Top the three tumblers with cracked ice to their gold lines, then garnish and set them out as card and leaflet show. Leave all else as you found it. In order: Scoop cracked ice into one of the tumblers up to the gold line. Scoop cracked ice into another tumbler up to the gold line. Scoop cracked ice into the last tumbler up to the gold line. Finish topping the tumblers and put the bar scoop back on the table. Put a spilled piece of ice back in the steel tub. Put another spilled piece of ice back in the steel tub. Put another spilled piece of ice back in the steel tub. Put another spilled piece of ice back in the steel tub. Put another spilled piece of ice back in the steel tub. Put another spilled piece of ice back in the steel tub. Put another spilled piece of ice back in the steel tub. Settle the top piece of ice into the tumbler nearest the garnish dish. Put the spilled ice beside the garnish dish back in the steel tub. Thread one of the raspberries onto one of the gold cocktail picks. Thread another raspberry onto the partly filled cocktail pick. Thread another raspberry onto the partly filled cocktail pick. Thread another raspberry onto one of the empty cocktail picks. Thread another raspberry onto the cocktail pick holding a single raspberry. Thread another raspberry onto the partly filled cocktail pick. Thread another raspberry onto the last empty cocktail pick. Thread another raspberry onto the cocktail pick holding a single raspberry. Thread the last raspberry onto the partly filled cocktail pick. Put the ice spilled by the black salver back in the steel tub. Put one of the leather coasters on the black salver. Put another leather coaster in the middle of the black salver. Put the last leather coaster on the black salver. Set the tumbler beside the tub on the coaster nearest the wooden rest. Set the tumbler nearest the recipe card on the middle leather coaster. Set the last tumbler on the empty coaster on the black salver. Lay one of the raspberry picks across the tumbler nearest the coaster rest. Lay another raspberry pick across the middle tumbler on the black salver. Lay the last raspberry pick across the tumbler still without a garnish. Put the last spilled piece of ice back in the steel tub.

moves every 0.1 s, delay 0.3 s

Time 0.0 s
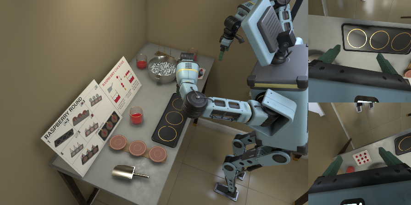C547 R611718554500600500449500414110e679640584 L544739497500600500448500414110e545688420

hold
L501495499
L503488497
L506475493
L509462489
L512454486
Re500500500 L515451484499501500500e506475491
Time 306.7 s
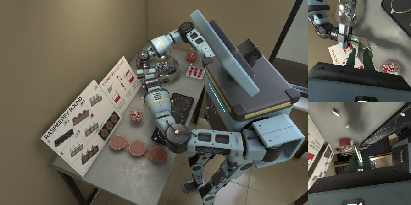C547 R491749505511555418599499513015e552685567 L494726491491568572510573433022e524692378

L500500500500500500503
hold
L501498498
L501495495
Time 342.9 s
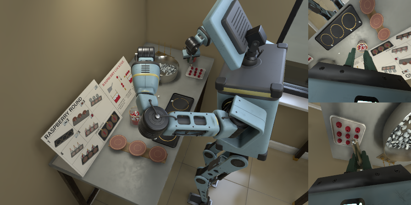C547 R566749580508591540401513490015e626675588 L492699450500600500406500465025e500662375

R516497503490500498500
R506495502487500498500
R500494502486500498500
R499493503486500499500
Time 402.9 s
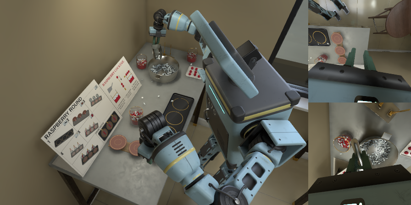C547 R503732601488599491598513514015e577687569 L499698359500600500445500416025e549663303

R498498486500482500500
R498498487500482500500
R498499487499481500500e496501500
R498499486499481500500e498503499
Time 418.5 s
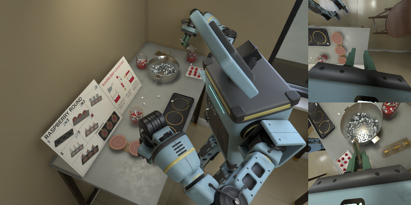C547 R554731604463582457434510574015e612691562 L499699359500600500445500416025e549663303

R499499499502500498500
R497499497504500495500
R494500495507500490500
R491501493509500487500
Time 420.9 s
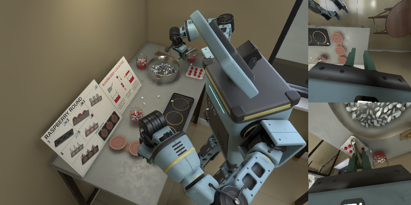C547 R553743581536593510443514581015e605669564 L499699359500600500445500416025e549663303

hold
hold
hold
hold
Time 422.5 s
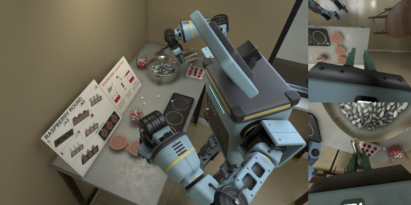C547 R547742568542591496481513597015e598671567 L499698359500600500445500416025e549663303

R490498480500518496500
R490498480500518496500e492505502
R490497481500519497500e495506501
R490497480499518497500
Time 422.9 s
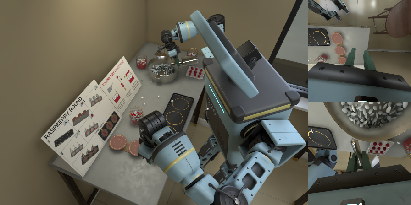C547 R543742559543589484509513599015e594672568 L499699359500600500445500416025e549663303

R490498480499518497500
R489498480499518497500
R489498480499518498500
R489498481498518498500
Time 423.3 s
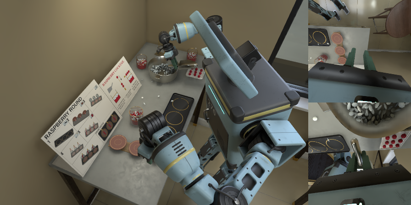C547 R538741551541587472537512592015e590674568 L499699359500600500445500416025e549663303

R489497481498518497500
R488498481498519497500e500504501
R488498480498519498500
R488498480498518498500
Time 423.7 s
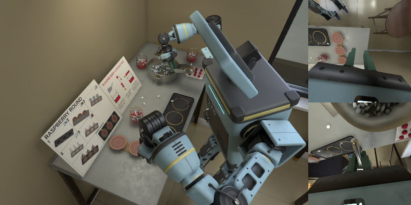C547 R534740542534585459562512578015e589674568 L499699358500600500445500416025e549663303

R489498481498518498500
R488497481497518498500
R488497481497518498500
R488498481498518499500
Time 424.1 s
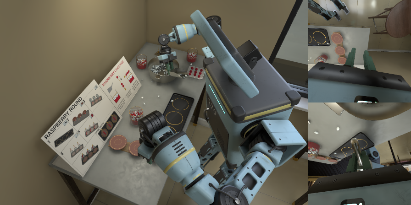C547 R528740533524583449582511556015e589674569 L499699359500600500445500416025e549663303

R488498482498518499500e507502499
R488498482497518499500e507503499
R488498482497519499500
R487497482497519499500
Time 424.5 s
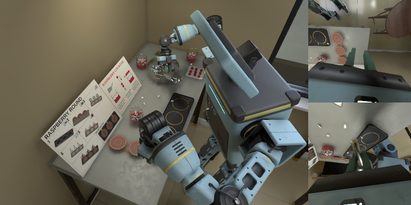C547 R523739524510580441595511531015e590674568 L499699359500600500445500416025e549663303

R487498482497518500500
R488498483497517500500
R489498485497516500500
R492498489498512500500e504501500
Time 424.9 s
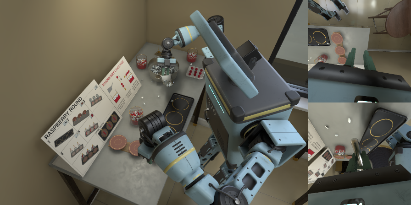C547 R517738516493578438599511502015e593674568 L499698359500600500445500416025e549663303

R495499493499508500500
hold
hold
R500499500499500501500
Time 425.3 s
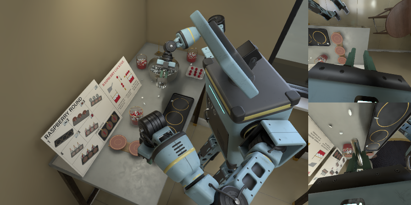C547 R513737510479576438598510480015e594673568 L499698358500600500445500416025e549663303

hold
hold
hold
hold
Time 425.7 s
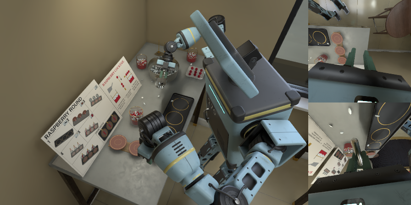C547 R513737510478575438597511479015e594673568 L499699358500600500445500416025e549663303

hold
L501501508502499499500
L502503518504498497500
L503506532507497495500
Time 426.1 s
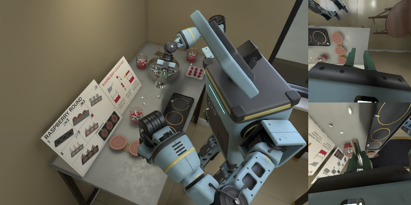C547 R513737510478575438597511478015e594673568 L499699359500600500445500416025e549663303

L504508545510495494500
L505510552511494494500e482506518
R500500500 L506510554512494493503e483507519
L506509555513494493500e483511519
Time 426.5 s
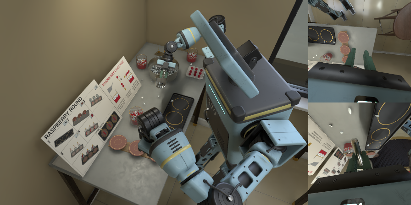C547 R513737510478575438597511479015e594673568 L500700369505599509449510415025e546664306

L505508555513494494500e483513520
L505510555513495494500e484516520
L505508555514495495500e486516520
L505508555514494495500e487517520
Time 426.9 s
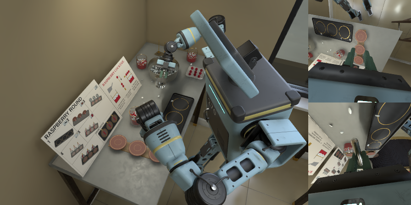C547 R513737510478575438597511479015e594673568 L502705393514595527459530414028e538667315

L504509555514494494503e487519522
L504509555514494495500e488520523
L504508555514494496500e489520523
L504508554514494496500e490521524
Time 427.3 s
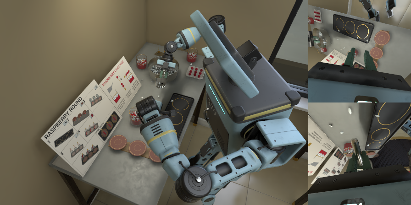C547 R513737510478575438597511479015e594673568 L504708415518588544468548418028e531674324

L503508554514493496500e492522525
L502508554514493497500e494522527
L502509554514494497500e495523528
L503508552514494497500e496523528
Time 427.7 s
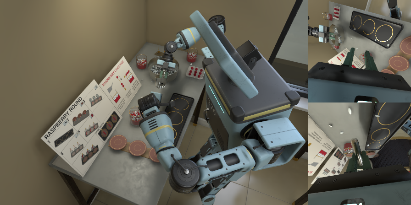C547 R513737510478575438597511479015e594673568 L506712442519574565481568429031e526683335

L502507548513494498500e498521527
L501505536510496499500
L501503522506497500500
L500502510503498500500
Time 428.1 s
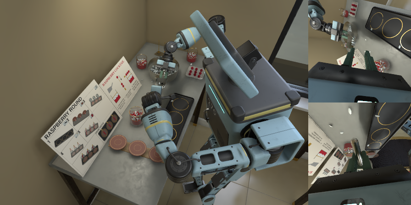C547 R513737510478575438597511479015e594673568 L508715466516558580491582443031e523693347

hold
hold
hold
L501501500500498497500
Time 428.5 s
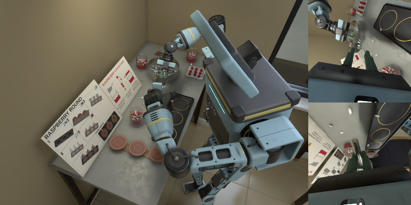C547 R513737510478575438597511479015e594673568 L508716474514551585494586450031e523697354

L502501501499496494500
L504501502498494491500
L506501503498493488500
L506501503498492486500
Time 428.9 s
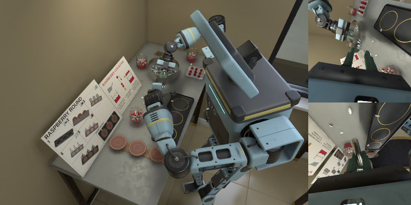C547 R513737510478575438597511479015e594673568 L508717474513551585497586449031e523698354

L506501502498492486500
L506502503498492487500
L505503504498493488500
L505504508499495491500
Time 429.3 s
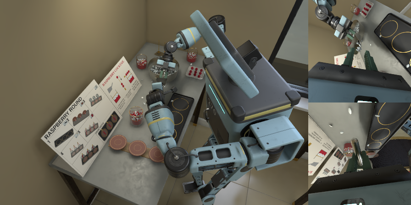C547 R513737510478575438597511479015e594673568 L511717475513551585519583448031e523697354

L504507512500497495500e498498509
L503509514500499498500e499500512
L502508515
L503507513
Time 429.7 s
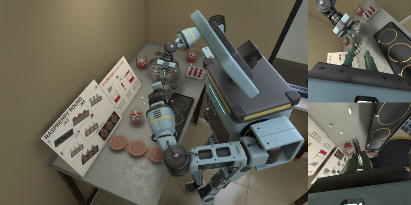C547 R513737510478575438597511479015e594673568 L513719478513550585537578449031e523696356

L502506509
hold
L500501501
L499500500500500500496
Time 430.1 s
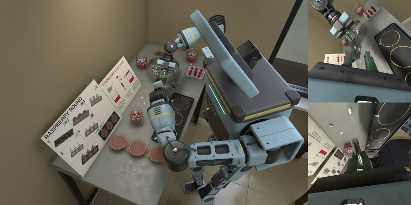C547 R513737510478575438597511479015e594673568 L514722484514550585538577449031e523697361

L500500500
L500500500500500500496
hold
L500500500500500500496
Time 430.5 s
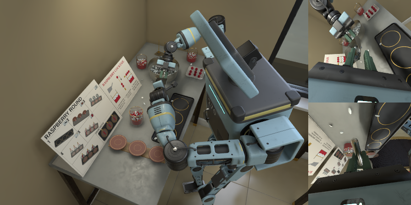C547 R513737510478575438597511479015e594673568 L514723485514550585538577449027e523697362

hold
L500500500500500500496
hold
L500500499500500500496
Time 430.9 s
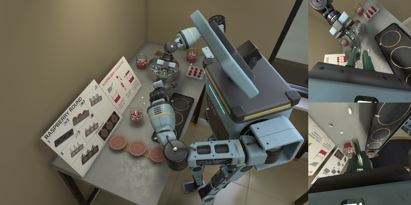C547 R513737510478575438597511479015e594673568 L514723485514550585538577449019e523697362

hold
L500500500500499500497
hold
hold
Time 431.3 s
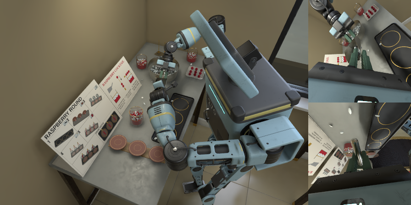C547 R513737510478575438597511478015e594673568 L514723485514550585538577449012e523697362

hold
hold
hold
hold
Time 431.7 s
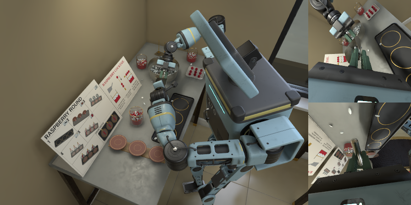C547 R513737510478575438597511478015e594673568 L514723485513550585538577449010e523697362

hold
hold
hold
hold
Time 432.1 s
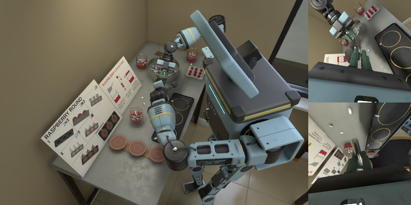C547 R513737510478575438597511478015e594673568 L514723485513550586538577449010e523697362

hold
L499499498
L499497495
L499495492
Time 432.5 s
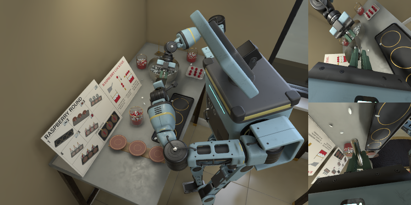C547 R513737510478575438597511478015e594673568 L514723485513550586538577449010e523697362

L498494490
L498494489
L498494490500501501500
L498493493500502503500
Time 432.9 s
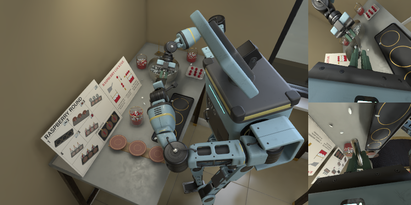C547 R513737510478575438597511478015e594673568 L514721483513550586538577449010e523696360

L498493496499504505500
L497491499499506509500
L496490503499508513500
L496490504498509514500
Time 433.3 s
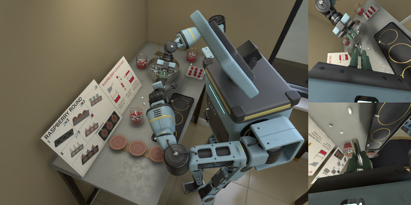C547 R513737510478575438597511479015e594673568 L513718478513551585534578448010e523695357

L496490505498509514500
L496491505498509514500
L496493505498508513500
L498499509497506510500
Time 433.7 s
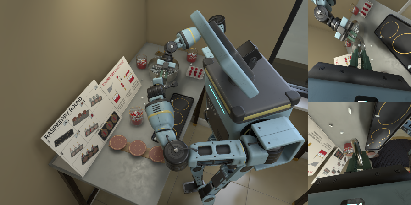C547 R513737510478575438597511479015e594673568 L511714480513555582513581443010e522692359

L500506514495503506500e499488519
L502511517493501503500
L503513517493500502500
L503511515494500501500
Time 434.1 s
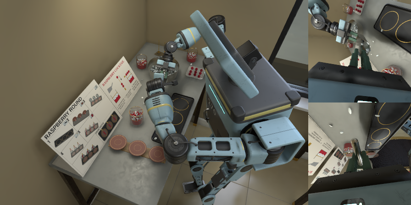C547 R513737510478575438597511479015e594673568 L510712483512561578492579439010e521688364

L502509510495500500500
L501504505
L500501501
hold
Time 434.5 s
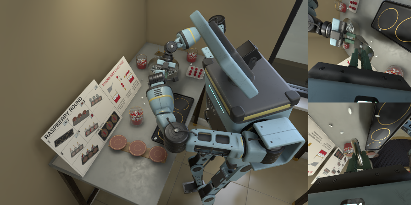C547 R513737510478575438597511479015e594673568 L511717490511569572490572432010e522685374

hold
hold
hold
L500500500500500500507
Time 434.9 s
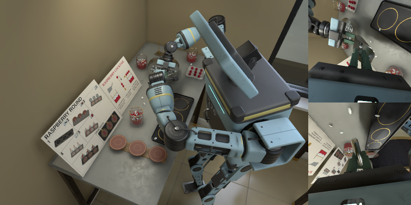C547 R513737510478575438597511479015e594673568 L511718490511570571490572431010e522684376

hold
hold
hold
hold
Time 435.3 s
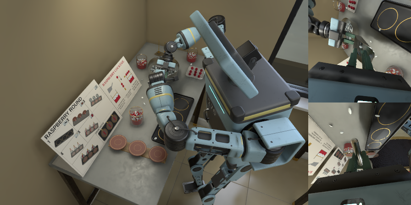C547 R513737510478575438597511479015e594673568 L511718490511570571490572431017e522684376

hold
hold
hold
hold
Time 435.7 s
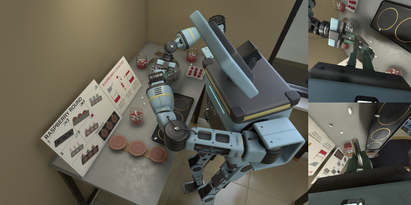C547 R513737510478575438597511479015e594673568 L511718490511570571490572431017e522684376

hold
L500499499
L499494492502500500500
L497489484505500500500
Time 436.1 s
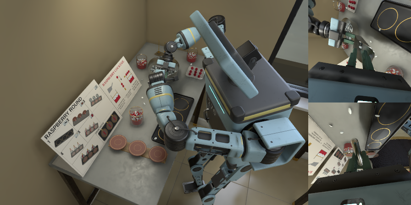C547 R513737510478575438597511479015e594673568 L511718490511570571490572431017e522684376

L496486479506500499500
L496485478507500499500
L496486479506500499500
L497488482505500499500
